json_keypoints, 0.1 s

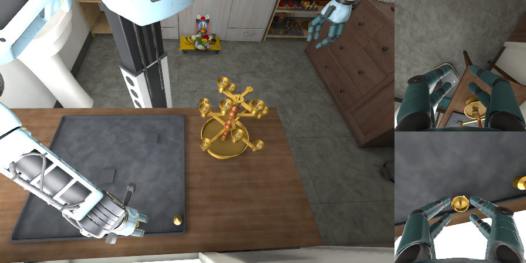R 359 -513 61, 0 0 -100, 90 43 0, 34, tips 19 -25 131, 19 25 131, -19 26 131, -19 -25 131. L 502 378 299, 0 0 -100, 88 -47 0, 32, tips 19 24 131, 19 -24 131, -19 -24 131, -19 24 131. Base. Camera 527 -448 686, -29 44 -85, 79 61 5
{"right": {"points": [359.5, -513.4, 180.9, 334.9, -525.2, 61.0, 383.7, -501.7, 60.9], "thumb": [18.5, -25.0, 131.1], "index": [18.6, 25.3, 130.8], "middle": [-18.6, 25.9, 130.9], "ring": [-18.6, -25.4, 131.1]}, "left": {"points": [501.8, 378.8, 419.4, 525.0, 366.3, 299.5, 479.1, 390.6, 299.3], "thumb": [18.8, 24.2, 131.3], "index": [18.6, -24.0, 130.7], "middle": [-18.6, -24.5, 130.8], "ring": [-18.6, 24.2, 131.0]}, "base": [0.0, 0.0, 0.000]}

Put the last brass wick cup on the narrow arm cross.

{"right": {"points": [358.9, -512.3, 162.2, 338.2, -522.4, 42.2, 379.6, -502.5, 42.2], "thumb": [18.5, -20.0, 131.1], "index": [18.6, 21.3, 130.8], "middle": [-18.6, 20.9, 130.9], "ring": [-18.6, -20.4, 131.1]}, "left": {"points": [502.0, 378.7, 419.4, 525.2, 366.0, 299.5, 479.2, 390.4, 299.3], "index": [18.6, -24.9, 130.6], "middle": [-18.6, -24.4, 130.7], "ring": [-18.6, 24.7, 130.9]}, "base": [-0.1, -0.1, 0.000]}
